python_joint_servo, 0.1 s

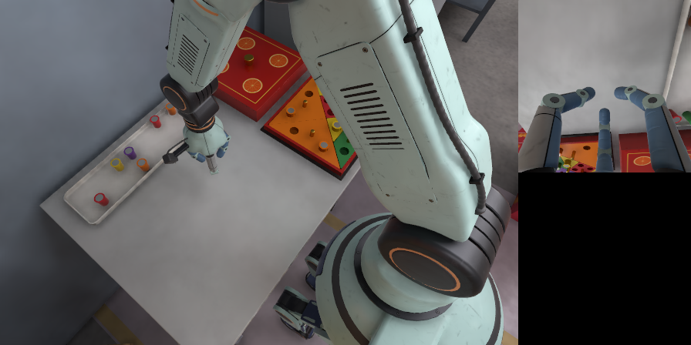R joints -1 28 118 0 26 37, 412 5 872, 0 0 -100, 81 -59 0, 34, tips 0 -25 147, 22 13 147, -22 12 147. Torso joints 285. Base. Camera 84 231 1514, 30 -37 -88, -79 -61 -1
arm.servo_j([-0.013, 0.488, 2.066, -0.008, 0.461, 0.654])
arm.gripper.move(0.034)
arm.move_thumb(0.000, -0.025, 0.147)
arm.move_index(0.022, 0.013, 0.147)
arm.move_middle(-0.022, 0.012, 0.147)
torso.move(0.285)
base.move(0.000, 0.000, 0.000)

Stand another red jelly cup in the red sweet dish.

arm.servo_j([-0.099, 0.543, 1.943, -0.014, 0.525, 0.740])
arm.move_middle(-0.022, 0.013, 0.147)
